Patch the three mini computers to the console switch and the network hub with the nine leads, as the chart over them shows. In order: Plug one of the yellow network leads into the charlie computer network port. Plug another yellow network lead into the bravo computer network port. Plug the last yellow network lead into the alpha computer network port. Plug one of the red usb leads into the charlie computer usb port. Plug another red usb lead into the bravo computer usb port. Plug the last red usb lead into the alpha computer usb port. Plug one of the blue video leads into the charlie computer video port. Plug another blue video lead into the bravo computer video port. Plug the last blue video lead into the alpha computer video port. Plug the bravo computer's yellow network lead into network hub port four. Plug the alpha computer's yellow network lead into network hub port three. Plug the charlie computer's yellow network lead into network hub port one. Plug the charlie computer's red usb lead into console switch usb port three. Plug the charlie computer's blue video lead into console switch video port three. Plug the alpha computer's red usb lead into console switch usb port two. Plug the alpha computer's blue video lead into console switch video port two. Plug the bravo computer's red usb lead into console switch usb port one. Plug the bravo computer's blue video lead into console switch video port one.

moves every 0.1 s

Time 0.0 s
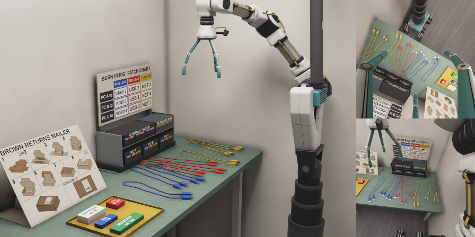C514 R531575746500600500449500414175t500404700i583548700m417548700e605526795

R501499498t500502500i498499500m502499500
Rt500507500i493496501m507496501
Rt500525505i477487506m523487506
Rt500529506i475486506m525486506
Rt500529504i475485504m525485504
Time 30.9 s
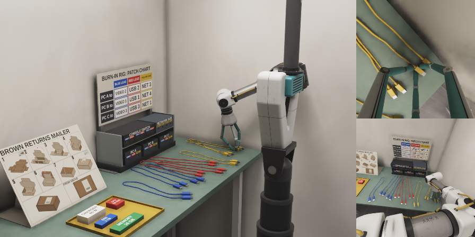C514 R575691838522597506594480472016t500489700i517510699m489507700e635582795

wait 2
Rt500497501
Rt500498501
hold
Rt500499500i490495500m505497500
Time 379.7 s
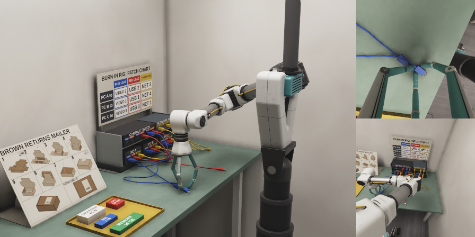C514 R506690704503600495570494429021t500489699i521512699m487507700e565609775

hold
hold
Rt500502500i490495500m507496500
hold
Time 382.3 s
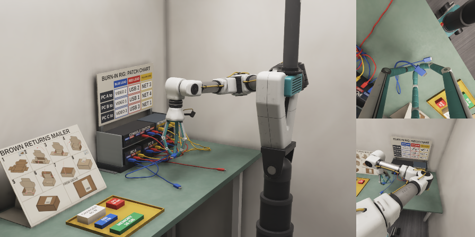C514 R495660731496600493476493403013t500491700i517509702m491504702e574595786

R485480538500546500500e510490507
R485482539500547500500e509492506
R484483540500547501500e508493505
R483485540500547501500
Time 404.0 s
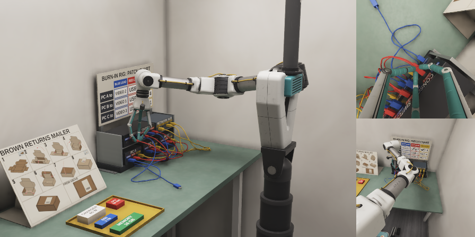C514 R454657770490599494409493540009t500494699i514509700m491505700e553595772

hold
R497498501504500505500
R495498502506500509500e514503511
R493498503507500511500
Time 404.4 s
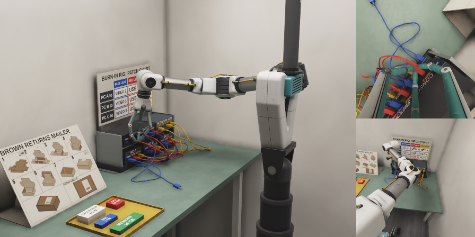C514 R453657770485599498409486540009t500492700i515507700m492503700e555596773

R491497504505500509500
R490498503503500506500i490498499m505501499
R490497504i485498498m508502499
R493498502i481498496m511503498
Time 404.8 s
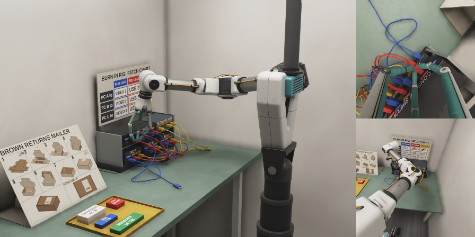C514 R452657771480598501410481539011t500490700i515506702m490503701e557596775

Ri476497493m515503496
R495499501i473498491m518504494
R497499500i472500490m521504492
R499499499
R500499498
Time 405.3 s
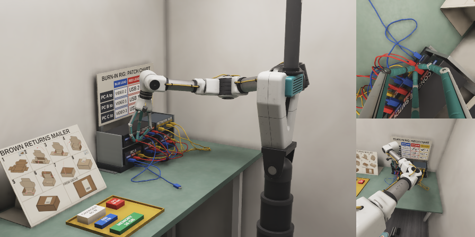C514 R452657771479598501410480539010t500492700i514508702m491505700e558597776

Ri492496495m507497498
Ri490494494m510494497
Ri487491494m513492496
Ri481489492m517490494
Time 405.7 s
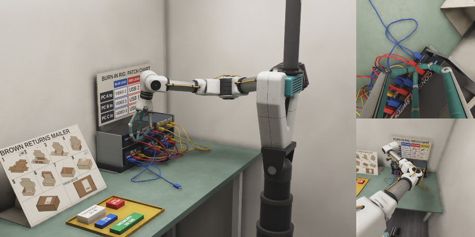C514 R453658771479598502410480539009t500494699i515507700m491504701e559597776

Ri478488491m520489493
Rt500494500i491495495m511495495
Rt500490499i496499495m507498495
Rt500489499i502503496m502502496
Rt500491500i507509499m499508497
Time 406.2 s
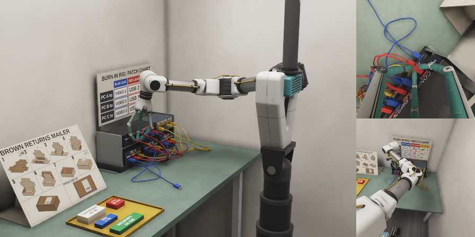C514 R451658771478598502410479539015t500485698i516508696m491502698e559597776

Rt500496502i512514503m497512500
Rt500503502i508506504m494514503
Rt500505501i501499503m494512505
Ri496494501m496508504
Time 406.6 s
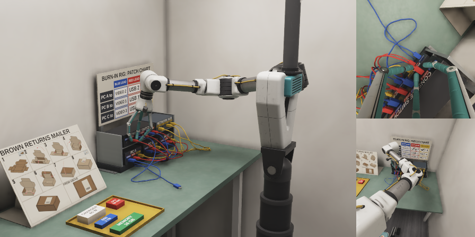C514 R452657771478598502410479539026t500487700i524515701m487510701e559597776

Rm498503504
Rt500502500m499499504
Ri499499500m500495502
Rm502492499
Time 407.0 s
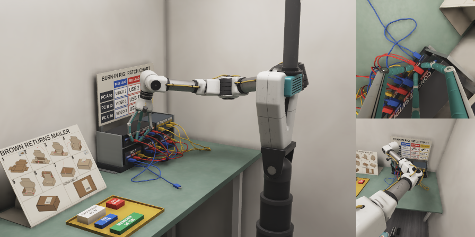C514 R452657771478598502410479539023t500487700i521512700m485508704e559597776

Rm502495496
Rm501500496
R500498498i500501499m500504497
R503494497
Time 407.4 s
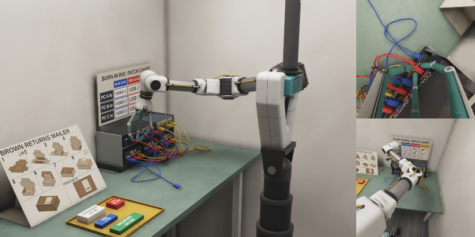C514 R452657771478598502410479539021t500487700i521512700m487506700e559597776

R507487494
R516474489m499501500
R525464483500496500500
R533463475501485499500
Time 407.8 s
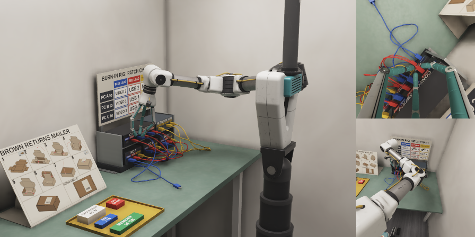C514 R457649767478597501409479537021t500489700i521512699m487508699e562595779

R536470466501471498500
R533482461501459497500
R529493459501453497500e510495507
R525501459501450496500e506496504
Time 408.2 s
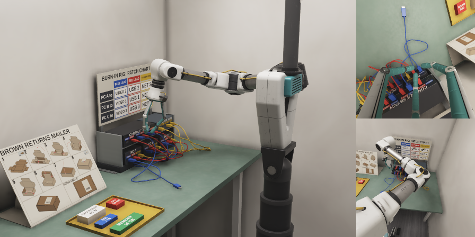C514 R469643754481598494402481491021t500489700i521512699m487508700e568593783

R523505460502449497500
R521508460502449497500
R521510459502450498500
R520513460503450498500
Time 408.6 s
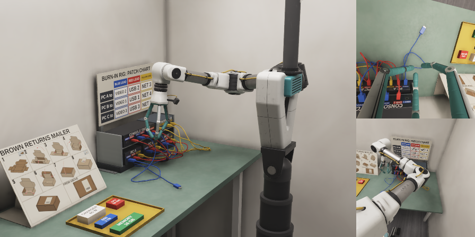C514 R477646740490599487424484437021t500489700i521512699m487508700e567593783

R520515460503450499500
R520516461503450499500
R519517461503450500500
R519520461503450500500e491505493
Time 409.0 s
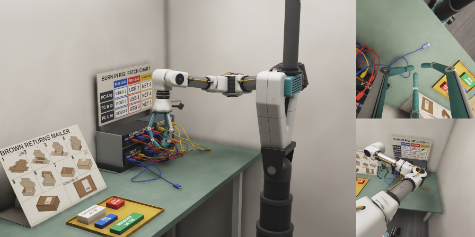C514 R484652727498599488473488404021t500489700i521512699m487508700e564595780

R519522462503450501500
R519524463503450501500
R518527465502450502500
R516532468502450502500
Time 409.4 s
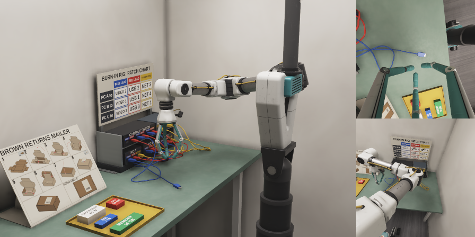C514 R490661715503600492532491406021t500489700i521512699m487508700e561598777

R515536471502452502500
R512538477501461502500
R509538483501471502500
R505531490500484501500
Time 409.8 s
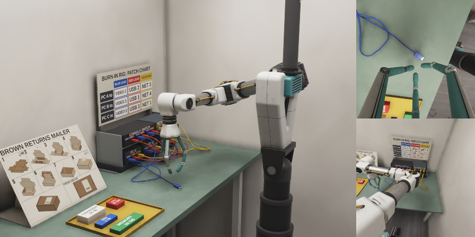C514 R494674708504600495570494429021t500489700i521512699m487508700e559603774

R503522495500492501500
R501511497
hold
hold
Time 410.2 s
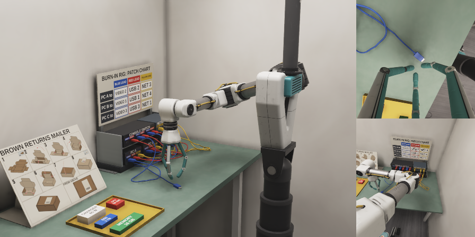C514 R494679707503600495573494432021t500489700i521512699m487508700e560606773

hold
R502501503
R503504508
R504509514
R505514517
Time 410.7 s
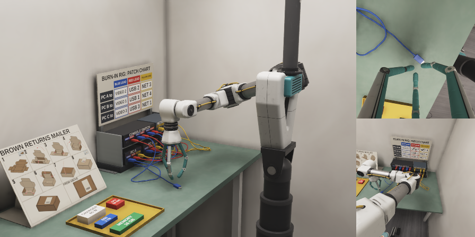C514 R495680710503600495573494432021t500489700i521512699m487508700e562606774

R504519515
R503521511501501500500
R502520506
R501518502
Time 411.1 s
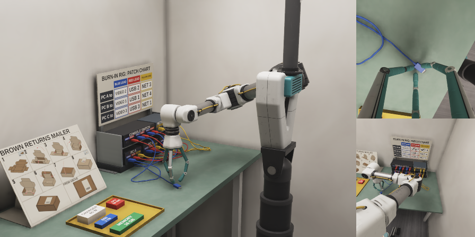C514 R496687715504600495572494431021t500489700i521512699m487508700e565609776

R501513500
R500508499
R500504498
hold
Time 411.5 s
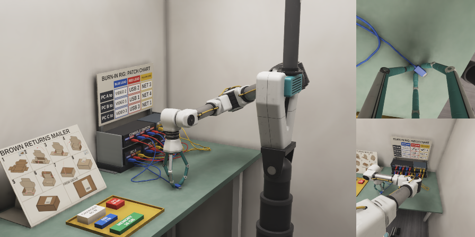C514 R496691715504600495572494431021t500489700i521512699m487508700e565611775

hold
hold
R500499499500499500500
hold
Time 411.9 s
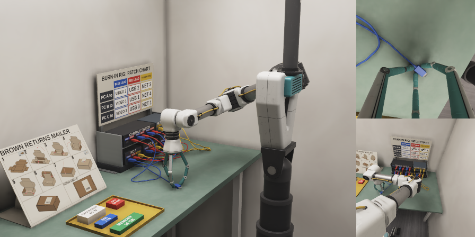C514 R496691715504600495573494431021t500489700i521512699m487508700e565611775

hold
R500499499500499500500
Rt500499500
hold
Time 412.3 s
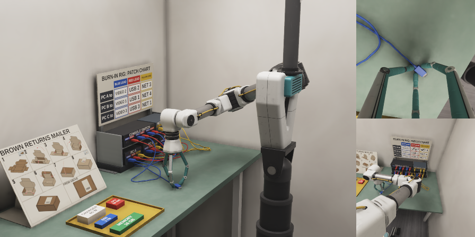C514 R496691715504600495573494432021t500489699i521512699m487508700e565611775

hold
Rt500504500i491494500m508495500
hold
Rt500502500i491495500m507496500
Rt500502499i486492498m511495498
Rt500503499i482490496m515494496
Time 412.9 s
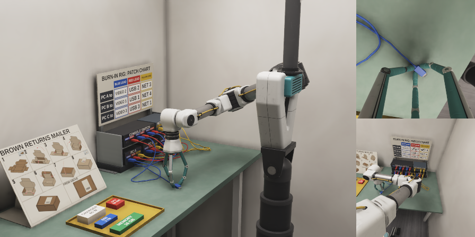C514 R496691715504600495573494432015t500490700i518510701m489504701e565611775

Rt500505498i479490494m520493494
Rt500506498i476489491m523493491
Rt500508497m526495490
Rt500509497i475490491m527497490
hold
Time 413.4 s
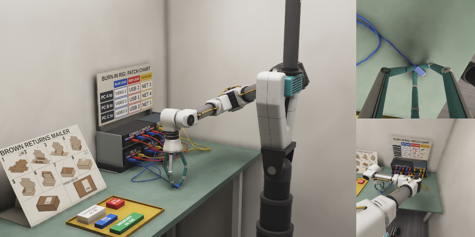C514 R496691715504600495573494432013t500490700i517509702m491503701e565611775

hold
R500495499
R500488500
R498475502500502501500
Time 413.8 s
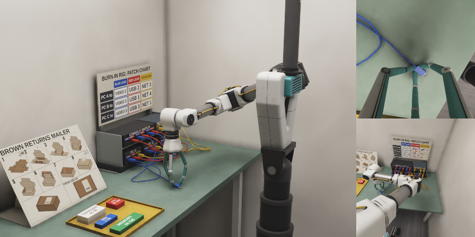C514 R496690715504600495573494432013t500491700i517509702m491504701e565610775

R496464505500506500500
R493457509500517500500e500479509
R491455513500530500500
R489459516500540500500
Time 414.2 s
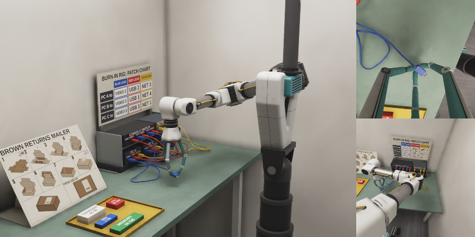C514 R494677718502600494561494421013t500491700i518509702m491504701e565604778

R488464516500545500500
R487468517500546500500
R486471517501546500500
R486473519501546499500
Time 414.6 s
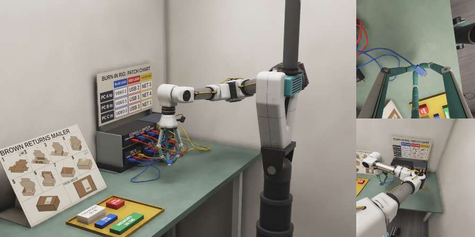C514 R489666724499600494511494401013t500491700i518508702m491504701e566601780

R485475520501546499500
R484476521501546500500
R483478522501546500500e498491502
R483479522501546500500
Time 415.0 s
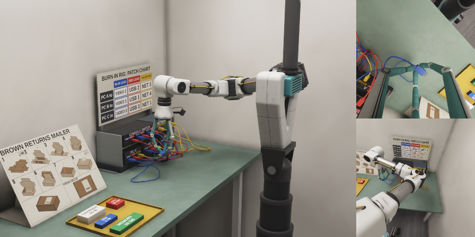C514 R484658732497600496458495409013t500491700i518508702m491504701e565598780

R482481523500546500500
R480484523500546500500
R479486524500546500500
R477490524501546500500
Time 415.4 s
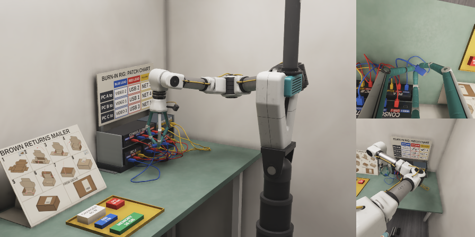C514 R477652741496600498417495445013t500491699i518508702m491505701e562596779

R476493524501546500500
R475499524501546500500
R473503523500546500500e483498488
R469508524500542500500
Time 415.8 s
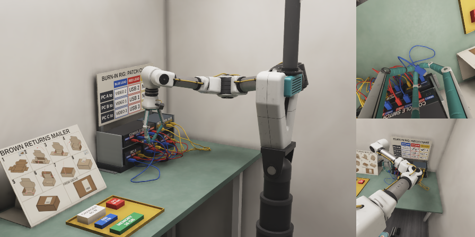C514 R468651750496600501400496497013t500491699i518508702m491505701e557596775

R466512524500536500500
R466514522501523500500
R469513519501512500500
R476508513
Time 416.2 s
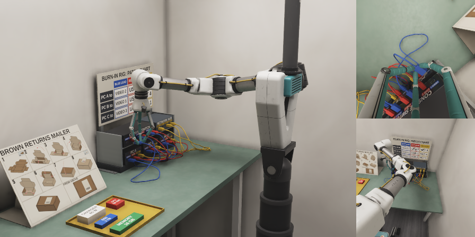C514 R456656758498600501404497529013t500491699i518508702m491505701e549595768

R484504509501501501500
R492501504
hold
hold
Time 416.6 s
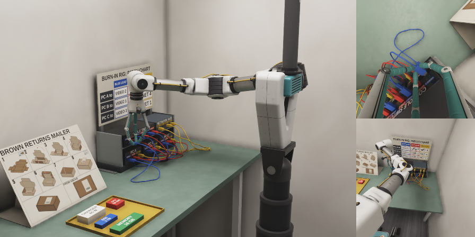C514 R452657761497600502405496530013t500491699i518508702m491505701e546594766

hold
R501499499499504503500
R501499499498508505500
R502499500498509506500
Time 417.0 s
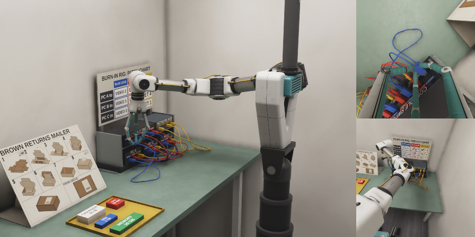C514 R452658761494600501407494535013t500491699i518508702m491505701e548595767

R501498499498508505500
R501499499499505503500
hold
R500499498500501501500
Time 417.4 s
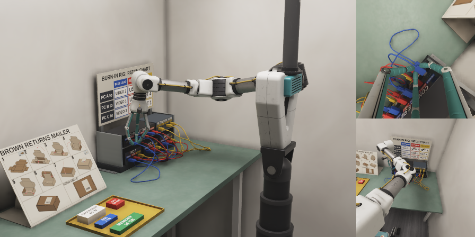C514 R452658761490600500409491541013t500491699i518508702m491505701e550597769

hold
hold
R500498499501500501500
R498499499503499501500
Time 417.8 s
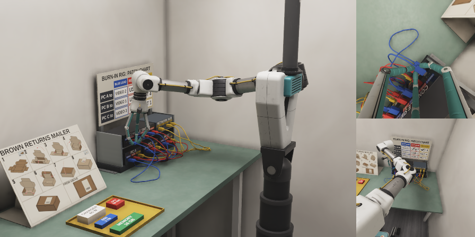C514 R452657761489599501409490541013t500491699i518508702m491505701e551597769

R497499500
R496499501
R496498502
R496498501
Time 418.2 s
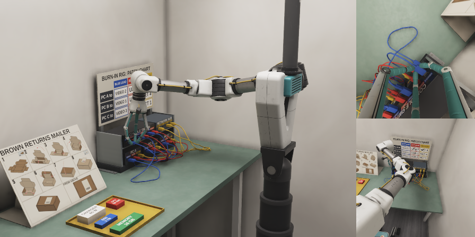C514 R450658762489599503409489540013t500491699i518508702m491505701e550597768

R497498500
R497498500
hold
hold
